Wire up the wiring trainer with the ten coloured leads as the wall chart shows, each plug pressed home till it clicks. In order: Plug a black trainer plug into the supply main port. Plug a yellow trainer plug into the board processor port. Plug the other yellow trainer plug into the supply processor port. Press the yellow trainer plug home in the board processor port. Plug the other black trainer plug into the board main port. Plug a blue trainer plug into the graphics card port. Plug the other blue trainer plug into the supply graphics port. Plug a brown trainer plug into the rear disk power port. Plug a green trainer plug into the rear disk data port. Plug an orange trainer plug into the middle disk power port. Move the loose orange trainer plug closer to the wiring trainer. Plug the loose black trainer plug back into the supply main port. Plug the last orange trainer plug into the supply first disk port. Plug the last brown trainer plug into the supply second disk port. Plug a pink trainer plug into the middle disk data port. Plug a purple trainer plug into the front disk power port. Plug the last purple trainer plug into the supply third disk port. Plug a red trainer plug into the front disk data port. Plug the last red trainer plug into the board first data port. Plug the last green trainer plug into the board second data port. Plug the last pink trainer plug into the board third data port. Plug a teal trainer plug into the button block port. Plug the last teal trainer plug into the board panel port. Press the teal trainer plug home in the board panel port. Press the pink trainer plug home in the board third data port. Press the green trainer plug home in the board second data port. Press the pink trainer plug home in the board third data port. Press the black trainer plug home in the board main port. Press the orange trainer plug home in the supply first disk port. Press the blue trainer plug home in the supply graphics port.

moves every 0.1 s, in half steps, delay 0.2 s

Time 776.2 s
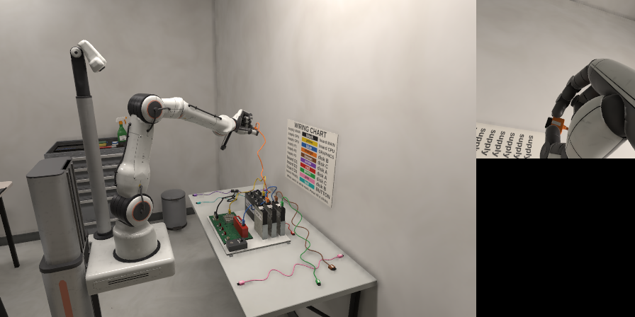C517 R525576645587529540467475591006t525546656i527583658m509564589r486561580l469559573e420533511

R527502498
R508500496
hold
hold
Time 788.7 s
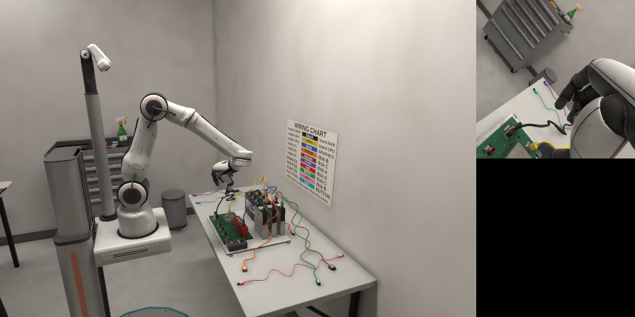C517 R479643595499595532440474575041t522523671i522610672m509562605r486557594l470556585e420533535

R496492512507506501500
R492484527514512501500
R487476538523516500500
R486472550527522501500
R486470560532526502500
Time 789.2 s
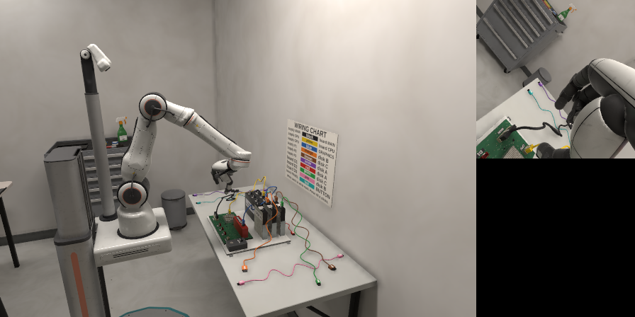C517 R478642599500593537443469576041t522523671i522609672m509562605r486557594l470556585e418533534

R484470569535530505500
R482472575535530505500
R482474580533530506500
R484478584532532508500
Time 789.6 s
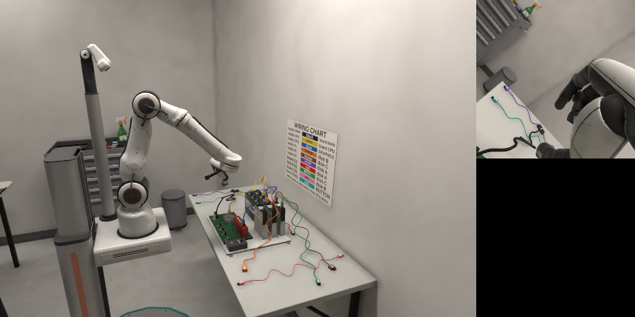C517 R475635613507583556459452577041t522523671i522609672m509562605r486557594l470556585e412531534

R487484584529532508500
R488490585527530508500
R490494587522530507500
R491500585518528506500
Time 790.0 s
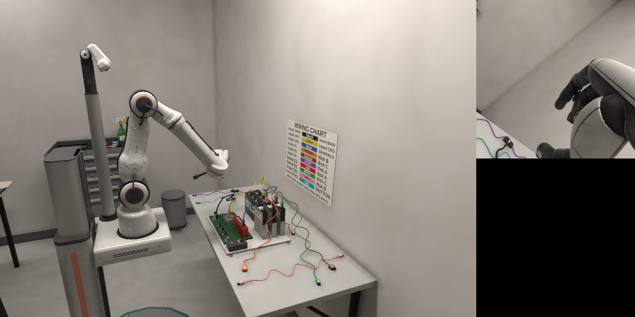C517 R473630629515572568477436573041t522523671i522609672m509562605r486557594l470556585e409531536

R491506585514528508500
R495512580511528509500
R497516582509530507500
R498520580505530509500
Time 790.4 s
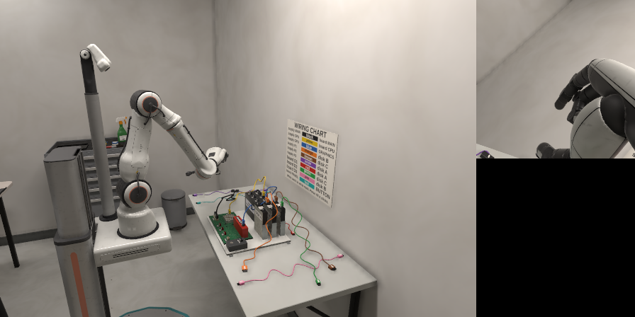C517 R471630649526564573496425567041t522523671i522609672m509562605r486557594l470556585e410532542

R501526580503530510500
R502530578501532511500
R503536577500534513500
R506540573499534514500
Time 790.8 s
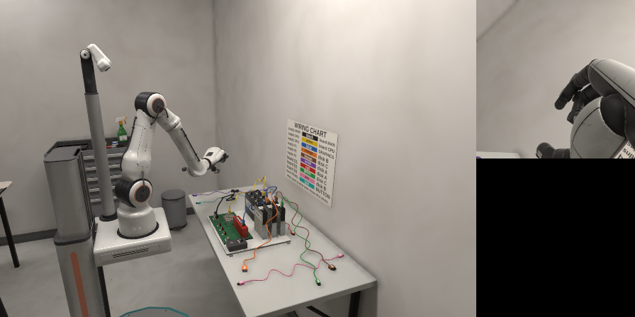C517 R471634666536563569516423562041t522523671i522609672m509562605r486557594l470556585e411535554

R507544572499534517500
R509548569499534520500
R510552564499536520500
R513552561500536523500
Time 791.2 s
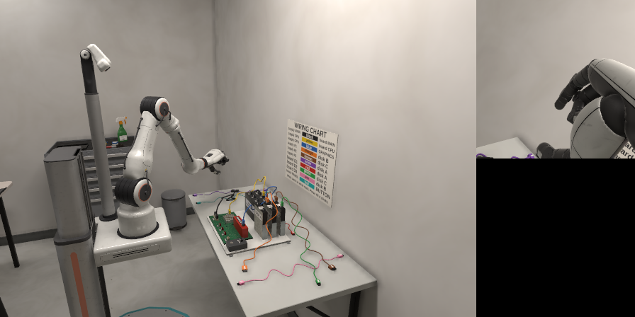C517 R474644684545569557543428554041t522523671i522609672m509562605r486557594l470556585e411541570

R512556558503534525500
R515556552504534527500
R514558550505534529500
R515558548506532531500
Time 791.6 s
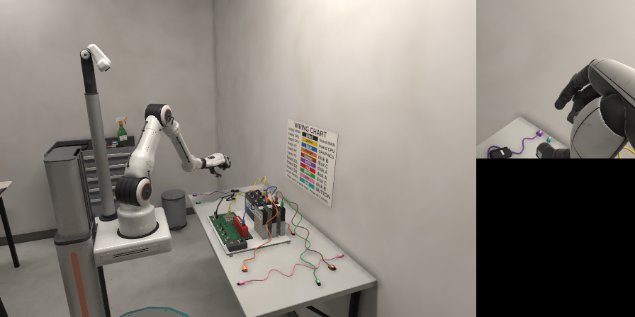C517 R477656697544577545568438540041t522523671i522609672m509562605r486557594l470556585e410551585

R516558544508530532500
R517558539509528533500
R520558536511528534500
R519560533514526534500
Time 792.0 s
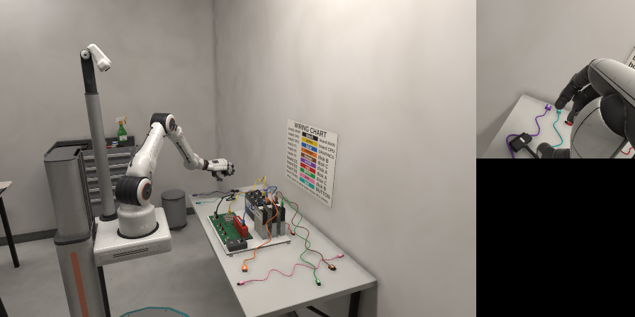C517 R480670708535585539588456519041t522523671i522609672m509562605r486557594l470556585e411563597

R518556529514524534500
R514546521512522530500
R512536514510518526500
R508526509509512520500
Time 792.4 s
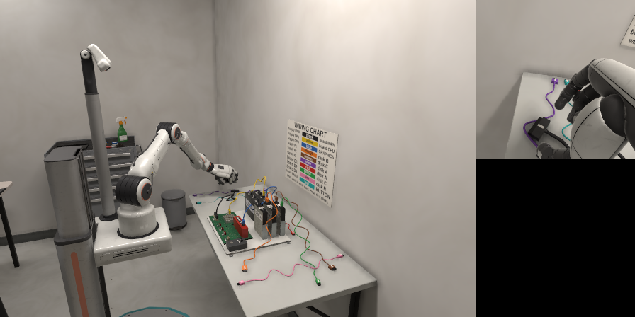C517 R483682714522589541597476500041t522523671i522609672m509562605r486557594l470556585e415575604

R506516505507508513500
R502508501505506509500
R501504498504504508500
hold
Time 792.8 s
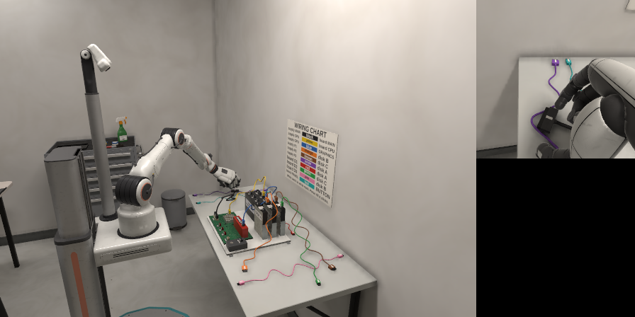C517 R485690718510589545599495487041t522523671i522609672m509562605r486557594l470556585e418582606

hold
hold
hold
hold
R498496496
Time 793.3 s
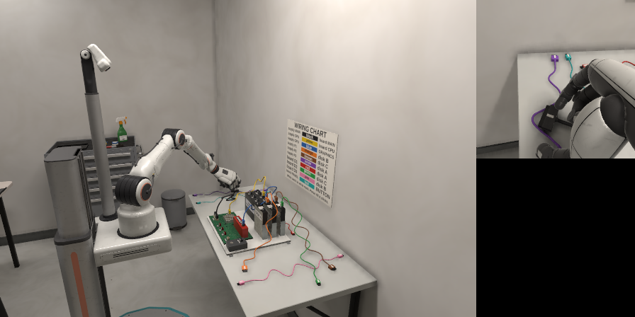C517 R485691718507588546599500484041t522523671i522609672m509562605r486557594l470556585e419582606

hold
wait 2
R511500499t500502497i500497495
R526504500503500500500t500505490i500495491
R531510499507502501500i500496491
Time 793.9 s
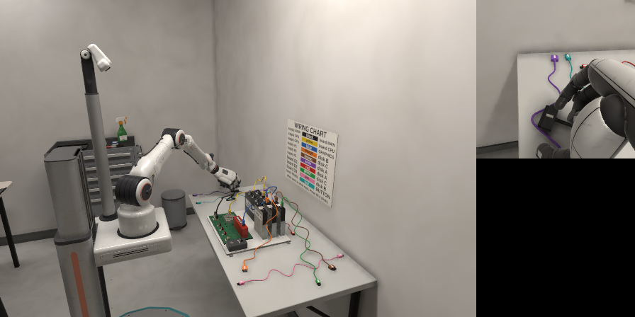C517 R485691718507588546599500484041t522523671i522609672m509562605r486557594l470556585e419582606

R526516500510502500500t500502499i500499500
R518518499t500507499i501493498m500500497r500501497l500500498
R512518497503500500500t500501498i500500499m500500501r500501500l500499500
R504514498t500499497i500501497m500500501r500500501l500500501
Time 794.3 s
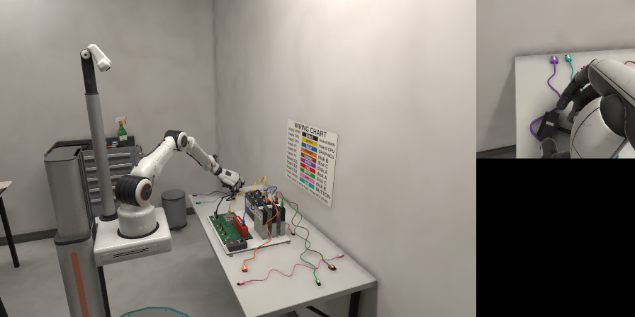C517 R491694719507586550599501484034t522528662i522605663m509562605r486557594l470556585e422585606

R501508498t500496498
R498506499
hold
hold
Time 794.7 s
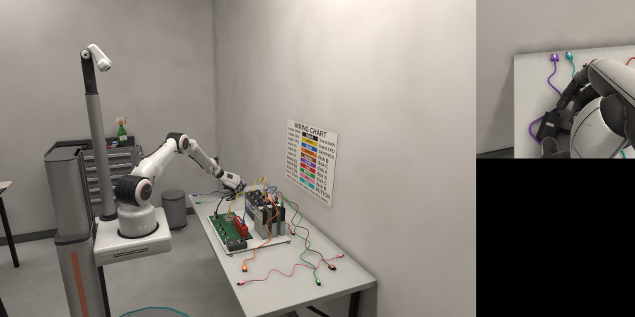C517 R493697719507586551599501484032t522529661i522604662m509562605r486557594l469556585e423588607

R500498497
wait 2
R498502499t501503496i501498496
R498506499500500497500t501504499i501496499m500500499r500500499l501500499
R500508500t501502497i501499497m499500500l501500500
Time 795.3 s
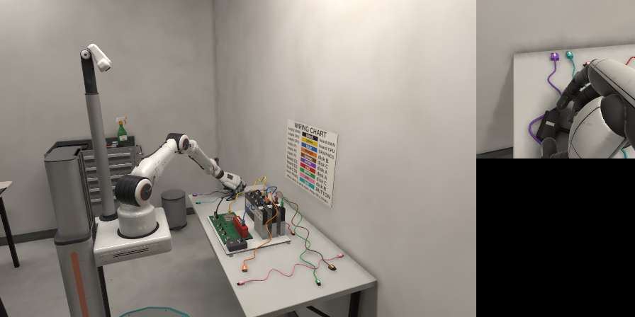C517 R493698719507586551599501484033t522529660i522604662m509562605r486557594l469556585e424588607

R499504502501502496500t500503500i500497500m500500499l500500499
Rt501507499i501494498m500500496r500500496l500500496
Rt500499499i500501499m500500501r500500501l500499500
Rm500500502r500500501l501500501
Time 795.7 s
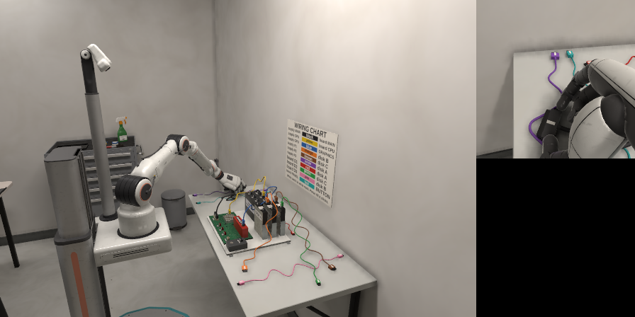C517 R493700720509586550599500483028t523532657i523601659m509562605r486557594l470556585e423590608

Rt500497498i499503499
R500498497
hold
Rt501503499i501497499
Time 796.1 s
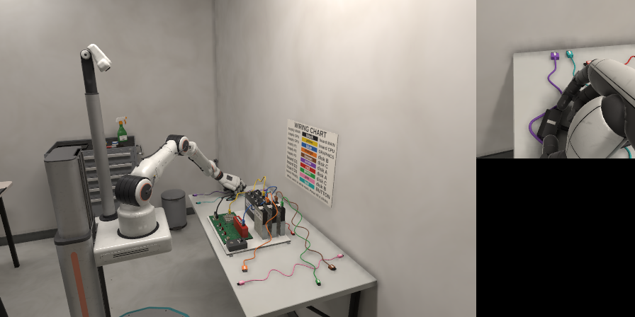C517 R493700720510586551598499483030t523530656i523603657m509562606r486557594l470556584e423590608

R500500500t501506499i501494499
hold
Rt499499501i500499500
R500500497t500507498i501492497m500500498r500500498l500500498
Rt501514495i502485494m500499495r500500496l500500496
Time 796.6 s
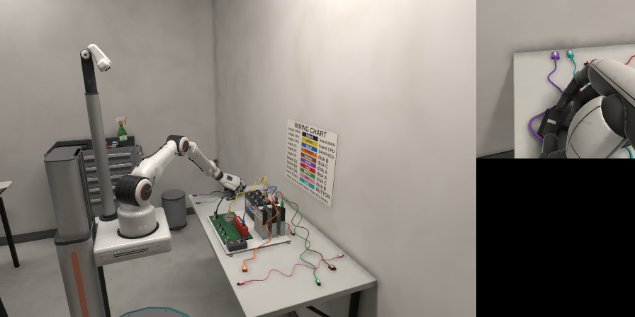C517 R493700720510586551598499483027t524533655i524600657m509562606r486557594l470556584e423591608

Rt502520493i504481492r500500496
Ri503481492m500500495r500500496l501501496
Rm500500495r500500496l501501496
Rr500500496
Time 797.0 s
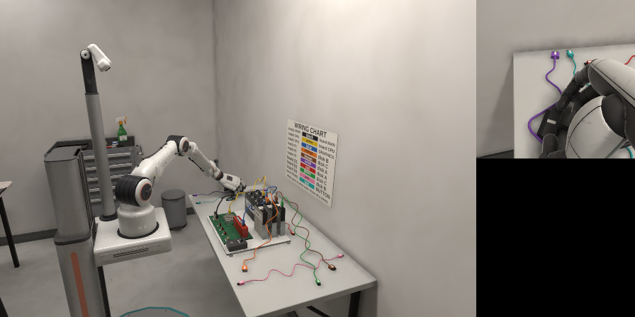C517 R493701720510586551598499483026t524532655i524599657m509561601r486557590l470556581e423591608

Rm500500496r500501496l500501497
Rm500500496r499501496l500501497
hold
Rm500501496r499501497l500501497
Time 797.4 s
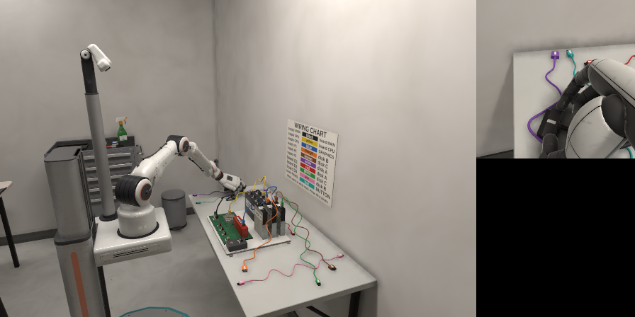C517 R493701720510586551598499483026t524532655i523599657m509561596r486557585l470557577e423591608

R498494499
R498488499
R498482496m500502498r500502498l500501499
R498478496
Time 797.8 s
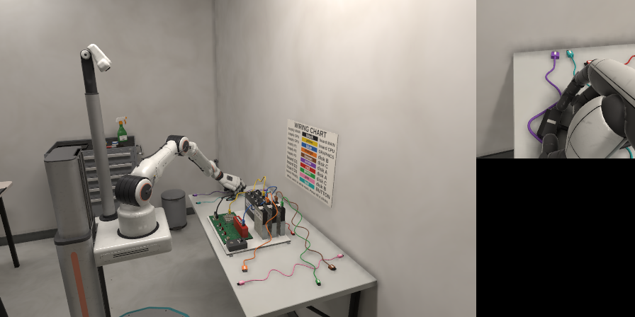C517 R493701720510586550598499483027t524532656i523599657m509562591r486558581l469559573e423591608

R498476496
R499472494503500500500r500502499
R498472493
R498474493
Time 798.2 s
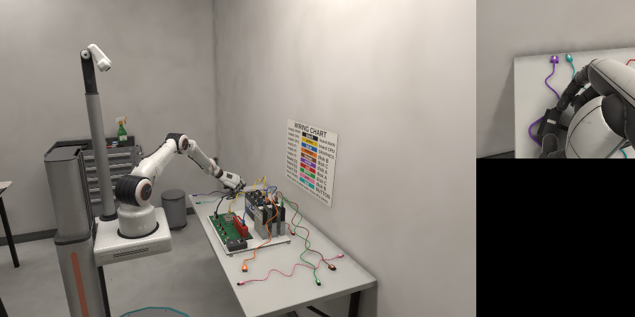C517 R493696720510586551598499483028t524532656i523599657m509564589r486560580l469560572e423588607

R498482496
hold
hold
hold
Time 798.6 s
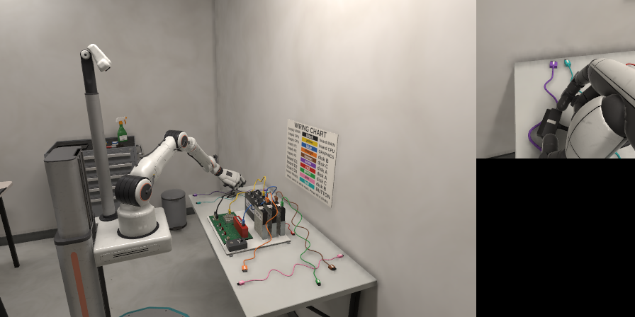C517 R493692719510585552598499483028t524532656i523599657m509564589r486561579l469560572e422584606

R501474493504502501500
R501450486508504503500
R505432478515510510500
R506432474523516516500
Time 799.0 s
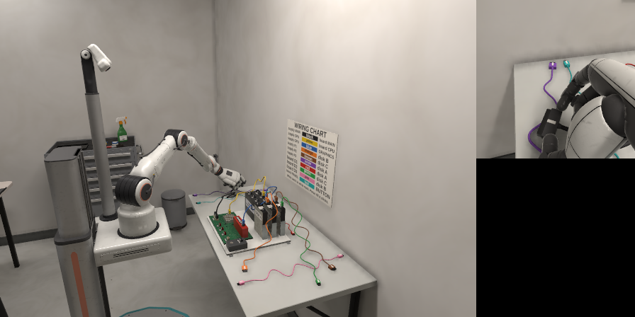C517 R493691719510585552598499482028t524532656i523599657m509564589r486561579l469560572e422583605

R508434471529522521500
R506440469533524526500
R507448472534526527500
R507454472534526527500
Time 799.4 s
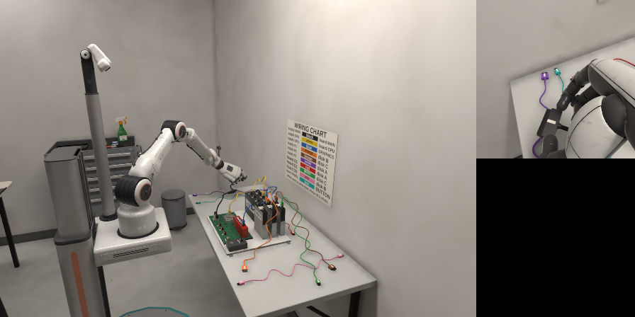C517 R494677714509576565595513472028t524532656i523599657m509564589r486561579l469560572e422571598

R505462471533526529500
R504464472533526529500
R506464474533526529500
R504466475532524528500
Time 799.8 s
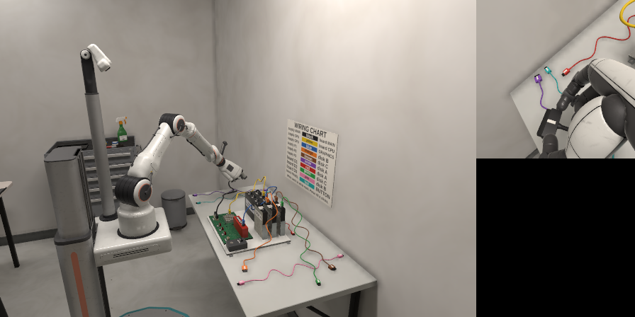C517 R496665709509556582580544461028t524532656i523599657m509564589r486561579l469560572e423561591

R503468474532524528500
R504470472530526529500
R504472472530526529500
R503474474532524531500
